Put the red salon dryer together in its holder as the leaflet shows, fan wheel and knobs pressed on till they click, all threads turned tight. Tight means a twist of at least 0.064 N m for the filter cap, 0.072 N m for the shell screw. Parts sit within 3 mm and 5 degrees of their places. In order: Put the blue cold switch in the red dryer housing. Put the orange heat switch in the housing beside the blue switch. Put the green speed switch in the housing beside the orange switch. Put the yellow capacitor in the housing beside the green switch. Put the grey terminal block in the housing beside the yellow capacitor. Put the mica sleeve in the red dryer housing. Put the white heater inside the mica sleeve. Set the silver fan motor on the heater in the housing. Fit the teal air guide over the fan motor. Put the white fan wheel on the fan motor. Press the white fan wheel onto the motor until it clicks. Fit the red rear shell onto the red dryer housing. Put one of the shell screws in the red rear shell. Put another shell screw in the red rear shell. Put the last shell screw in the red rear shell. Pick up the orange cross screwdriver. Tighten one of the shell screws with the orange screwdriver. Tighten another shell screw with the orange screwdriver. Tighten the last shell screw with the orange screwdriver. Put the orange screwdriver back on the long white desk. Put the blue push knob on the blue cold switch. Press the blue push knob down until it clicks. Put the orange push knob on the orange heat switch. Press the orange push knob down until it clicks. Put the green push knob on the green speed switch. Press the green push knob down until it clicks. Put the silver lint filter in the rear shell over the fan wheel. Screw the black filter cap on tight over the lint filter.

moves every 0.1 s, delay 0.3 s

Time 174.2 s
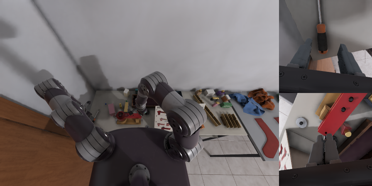C556 R502699328500600500431500572007e515575311 L385715328500600500593500463056e397591316 E500556

hold
L501498499500500500500
hold
L501499500
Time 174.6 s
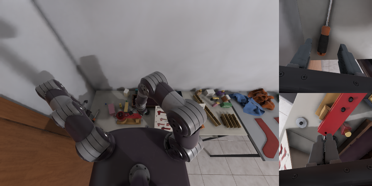C556 R503699328500600500431500572007e515575311 L384716329500600500598500478056e397591316 E500556

R500500499
R500503499
R501506500499499500500
R501507500
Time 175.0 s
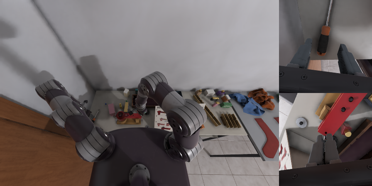C556 R502699328500600500431500572007e515575311 L384715329500600500597500478056e397592316 E500556

R501508499
R501507499
R501504499
R501501499
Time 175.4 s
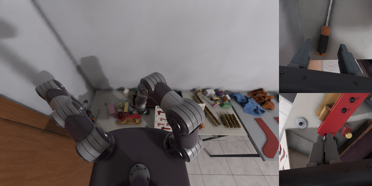C556 R502701328501600499430501572007e514578313 L384715329500600500597500478056e397591316 E500556

hold
hold
R501502499
R501505499
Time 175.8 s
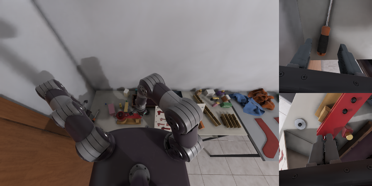C556 R502703328500600499430501572007e514579313 L384715329500600500597500478056e397591316 E500556

R500506499
R500507499
R501506499
R501505499
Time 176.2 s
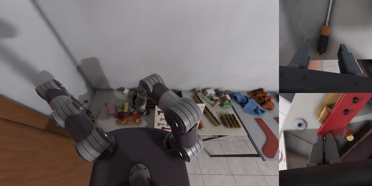C556 R502705328501600499430501572007e513581314 L384715329500600500597500478056e397591316 E500556

hold
hold
R501501501500500500510 L501505500501501501480
R501501501500500500506 L502513501
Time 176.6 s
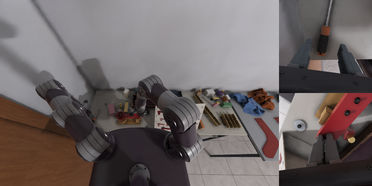C556 R502707328501600499430501572007e512583315 L384715329500600500597500478056e397592317 E500556

R501499500 L502525502
R501497499 L501534501501500501500
R501495499 L501534499
R501494498 L501529499
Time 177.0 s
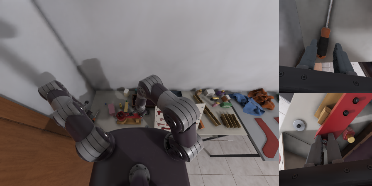C556 R502707329501600499430502572013e513583314 L384722330499600500597501477036e396598318 E500556

L501523499
R501499499 L501517499
L501512499
L500507500
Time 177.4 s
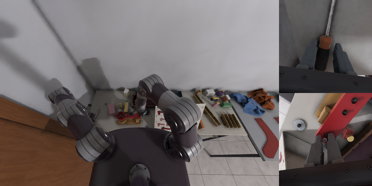C556 R502706328501600499430501572013e513581314 L384737330499600501597501477036e396611318 E500556

L501503499
hold
hold
L500499500500501500480
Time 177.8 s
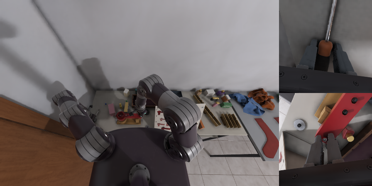C556 R502706328501600499430502572013e513581314 L384740330499600501597502477036e396615318 E500556

hold
L501499499500500500500
hold
hold
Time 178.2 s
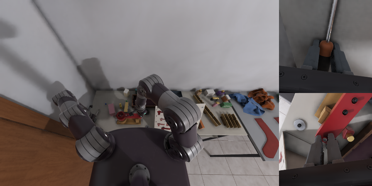C556 R502706328501600499430502572013e513581314 L384740330499600501597502476027e396615318 E500556

hold
R501493499 L501492499
R502485500501498500540 L501483499
R505476505501489500540 L501469499
R509469509500480500540 L501456499
R511465513499473501510 L503450500500502500500
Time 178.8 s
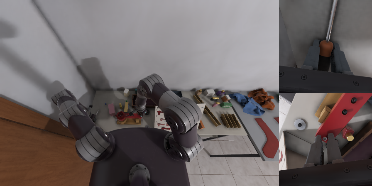C556 R503703328501600499429501571018e514578313 L384737330499600501597502476027e396612318 E500556

R513463515500468501500 L506451501500504500500
R514463516500466500500 L513463504502510502500
R514464516500466499500 L520476507504517504500
R512468515500469500500 L525485508505521506500
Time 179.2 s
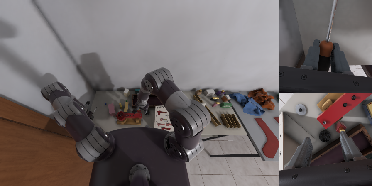C556 R506688334499600500408500538059e521567310 L385717330498600502596503473027e398592317 E500556

R510472512500474500500 L527490509506523507500
R510473512500475499500 L529491509506524507500
R512469514500471499500 L533489511507527509500
R513465516500467500500 L538488512508531511500
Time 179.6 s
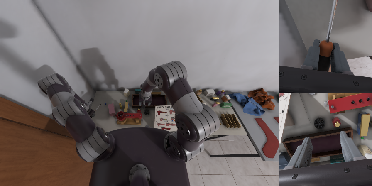C556 R511672341499600500401499488059e527558307 L396709334490599512580515443027e405584320 E500556

R514463516500466500500 L541487513509533511500
R514466515500468500500 L541487513509532511500
R511471512500473500500 L541488513509532511500
R508477510500479499500 L541488514510532512500
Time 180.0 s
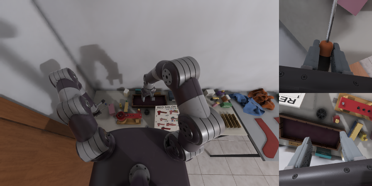C556 R517657349499600500418499442059e533551303 L413704340484594530542534416027e418581326 E500556

R506484507500485499500 L542487513511531512500
R504491503500491500500 L542487513511531512500
R502496500 L542487513511530512500
L543487513512530512500
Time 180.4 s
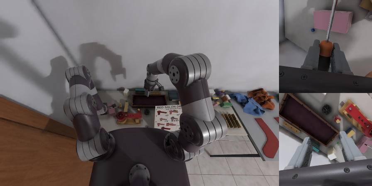C556 R519649353500600499438499422059e536548302 L428699345485586549498549413027e432583332 E500556

L543487513512529513500
L543487513513528513500
Re500499501 L543487512514528513500e532506486
L544487511515527514500
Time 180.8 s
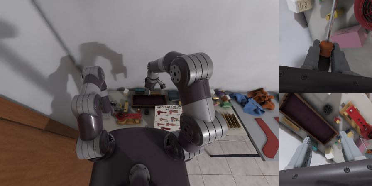C556 R520648353499600499440499420059e536548301 L449693352498572569446557438027e448586334 E500556

L544486509515526514500
L544486509516525514500
L544488507517524514500
L545489505517523514500
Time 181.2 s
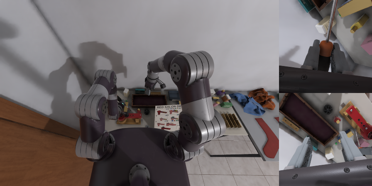C556 R520647353499600499440499420059e535546302 L469686357514556581417551479027e462588330 E500556

R500499499 L545489503518522514500
L545489501519521513500
L545489500520520513500
R500499499 L546490498521519512500
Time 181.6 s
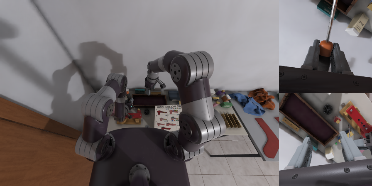C556 R520647353499600499440499420059e535546302 L486682358530541586407534516027e475593327 E500556

L546491496520521507500
L545491494517523502500
L539493493513521499500
L530495493510518498500
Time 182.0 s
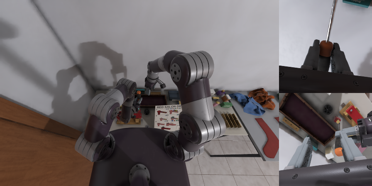C556 R520647353499600499440499420059e535546302 L509677358555518582416506554027e484600324 E500556

L520496495507513498500
L511497496504508499500
L505498498
hold
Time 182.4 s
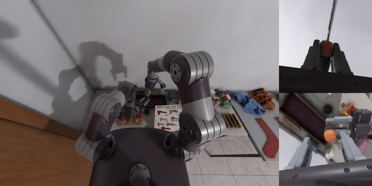C556 R520647353499600499440499420059e535546302 L520675355571507570430499572027e484605325 E500556

hold
hold
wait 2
R499499499 L499500500
hold
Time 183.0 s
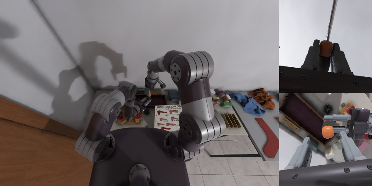C556 R520647353499600499440499420059e535546302 L522675355574506568432499574027e483605326 E500556

L499499499
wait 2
R498504498500500500486e497497506
R497510497
R497517497501500500500
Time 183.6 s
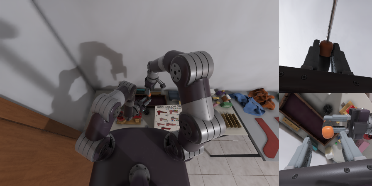C556 R519647353499600499440499420059e535546302 L521675355573506568432499574027e483605326 E500556

R497521497
R498521497
R499521498
R499518499
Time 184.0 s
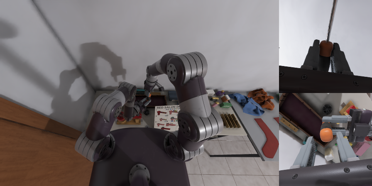C556 R518656352499600500440500420045e533550305 L521677355573506568432499574027e483607326 E500556

R500516499
R500511498
R500506498
hold
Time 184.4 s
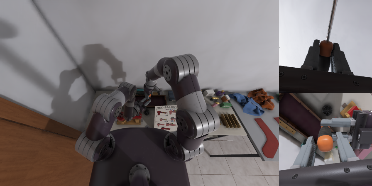C556 R518665352499600500440499420045e532554310 L521677355573506568432499574027e483607326 E500556

hold
R499499499500500499472
hold
hold
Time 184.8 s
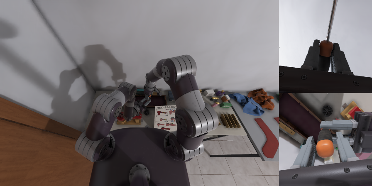C556 R518667352499600500440500420045e532555310 L521677355573506568432499574027e483607326 E500556

R500499499
hold
hold
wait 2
L500499499500500500519
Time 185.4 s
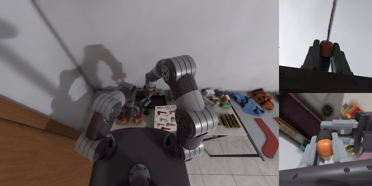C556 R518667352500600500440500420028e531555310 L521677355573506568432499574027e483607326 E500556

hold
hold
hold
L497499497501499501500
L491499493502497503500
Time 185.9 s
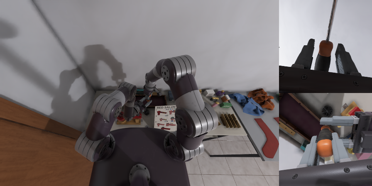C556 R518667352500600500440500420028e531555311 L521677355573506568432499574046e483607326 E500556

L483498486505493505500
L474497479508489508500
L467497480508487513500e504501482
Re499499501 L461498490505485518500e498491481
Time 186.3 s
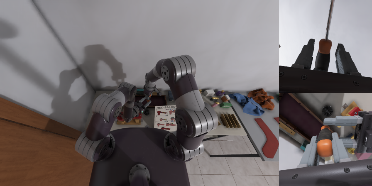C556 R518667352500600500440500420028e531555310 L517677352569507572429493570046e484607324 E500556

R499499498501497500500e500501499 L454501503500484521500e487479489
R497499496500491500500e500501496 L446503514494484524500
R494497493500481500500 L439503519488485526500
R492497488500470500500 L434504520484486526500
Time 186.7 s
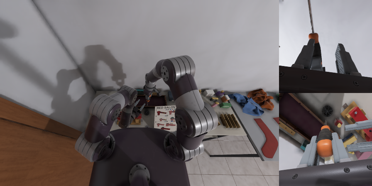C556 R518668352500600500441500419028e531556311 L500677349550517585421469552046e481604319 E500556

R490497484500459500500 L431504517482487525500
R487496481500451500500 L431503512479489523500
R486495480500446500500 L430502506476491521500
R487495480499445500500 L430501498474492517500
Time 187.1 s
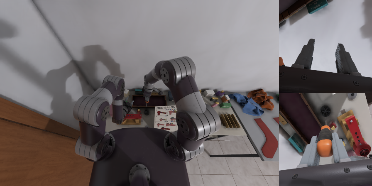C556 R515667347500600500482500402028e530555307 L473679357520549585427449546046e464585323 E500556

R487496480499445500500 L431501491473493513500
R487496480500445500500 L432501486472495510500
R487496480500446500500 L434500481472496507500
R488497481499448500500 L436499476473497503500
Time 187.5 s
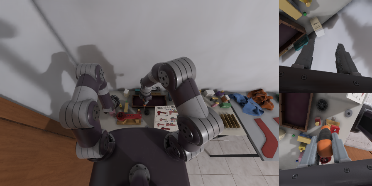C556 R508665338500600500569500428028e527552302 L439681357493582557435452560046e445567320 E500556

R489497483500454500500 L440498474475498499500
R491497486500462500500 L444498473477499496500
R494497490499472500500 L452498475481500494500
R497498493499482501500 L458498478485499493500
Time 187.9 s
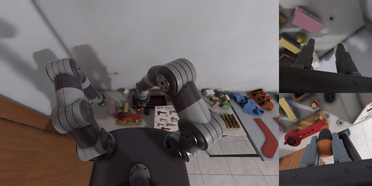C556 R503664331500600500599500487028e525550297 L415681348489596526435473571046e429560314 E500556

R499499495500491501500 L471498485489499495500
R501499497500497500500 L482498490493500497500
R502499499 L491498494497500498500
hold
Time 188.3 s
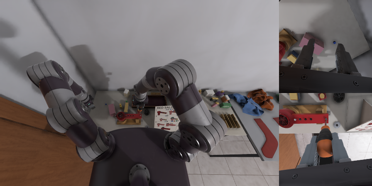C556 R501664328500600500598500518028e525550296 L397681340499600502433498574046e417563312 E500556

hold
hold
hold
hold
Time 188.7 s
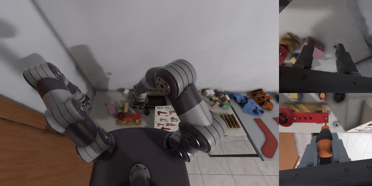C556 R501664328500600499598500518028e524550296 L395681339501600500433500574046e415564311 E500556

R502499499 L502498499
R503499499
hold
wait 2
R501501498
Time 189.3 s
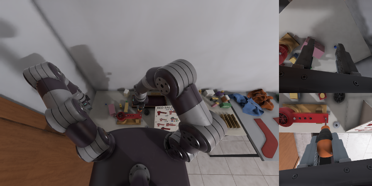C556 R502664328500600499598500518028e525550296 L395681339500600500433500574046e415563311 E500556

R501503497501500500500
R501503497
R501503498
R501503499
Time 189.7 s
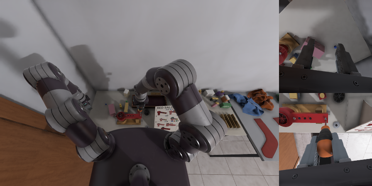C556 R502665328500600500598500518028e524550296 L395681339500600500433500574046e415563311 E500556

R501503500
R501502499
R501502499500502501500
R502502499500512501500
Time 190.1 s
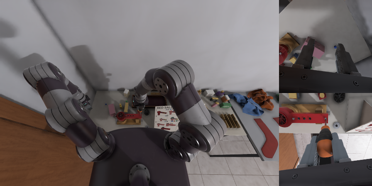C556 R502667328500600500598500518028e524551297 L395681339500600500433500574046e415563311 E500556

R502502499500524500500
R501501499500539500500
R502501499500551500500
R502501499500555500500
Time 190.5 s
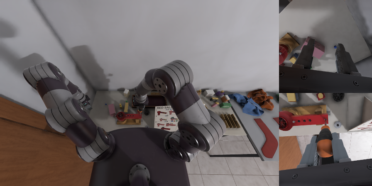C556 R502668328500600500600500499028e524551297 L395681339500600501433500574046e415563311 E500556

R503502499500556500500
R503502499500557500500
R503502498500557500500
R502502498500557499500
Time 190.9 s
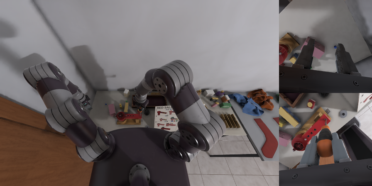C556 R502668328500600500560500420028e524551298 L395681339500600500433500574046e415563312 E500556

R502502498500557499500
R503502498500556500500
R503502497500556500500
R502502497500557499500
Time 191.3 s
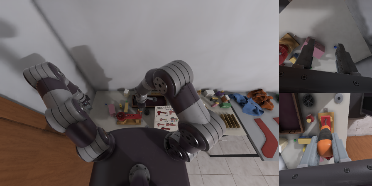C556 R503668328500600500488500401028e524551298 L395681339501600500433500574046e415563312 E500556

R502502497500557499500
R502502497499556500500
R502502497499556500500
R501502497499557500500
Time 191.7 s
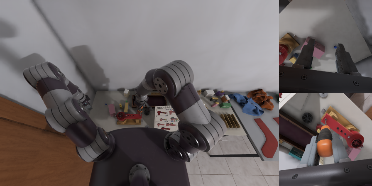C556 R503668328500600501411500454028e524551297 L395681339501600500433500574046e416563312 E500556

R501502497499557500500
R501502497499557500500
R500502498499556500500
R500502498499556500500
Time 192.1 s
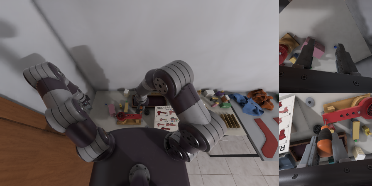C556 R502668327500600500404500527028e524551297 L395681339500600500433500574046e415563311 E500556

R501502498499557501500
R501502498500557501500
R500502498499556501500
R500502499499556501500
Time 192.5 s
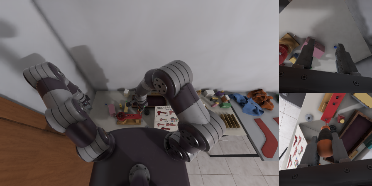C556 R502668327500600500458500591028e524551297 L395681339500600500433500574046e415563311 E500556

R501502499499555501500
R501502499500545501500
R501502499500532501500
R501502499500517501500
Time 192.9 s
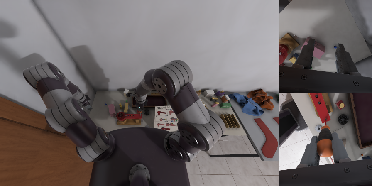C556 R502668328500600500540500591028e523551298 L395681339500600500433500574046e415563311 E500556

R501502499500506500500
hold
hold
R501498498
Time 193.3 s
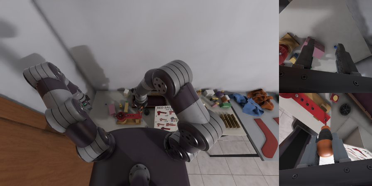C556 R502668328500600500566500575028e523551298 L395681339500600501433500574046e415563312 E500556

R501495498500496501500
R501494499500476500500
R501497498500454500500
R501499498500445500500
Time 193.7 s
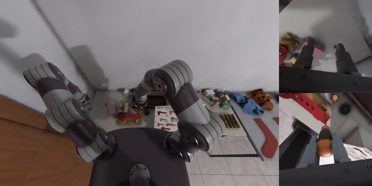C556 R502667327500600500564500577028e524551297 L395681339500600500433500574046e415563311 E500556

R502499498500444500500
R502499498499443500500
R502499498499444500500
R502499499500443500500
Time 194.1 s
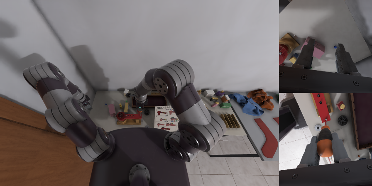C556 R502666327500600500492500600028e524550296 L395681339500600500433500574046e415563311 E500556

R502499499500443500500
R502499499500444500500
R502499499500443500500
R502499499500443500500
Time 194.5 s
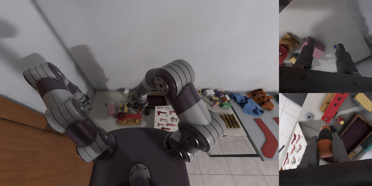C556 R502666327500600499419500558028e524550297 L395681339500600500433500574046e415563311 E500556

R502500499500443500500
R502500500500443500500
R502499500500443499500
R501499500501443499500
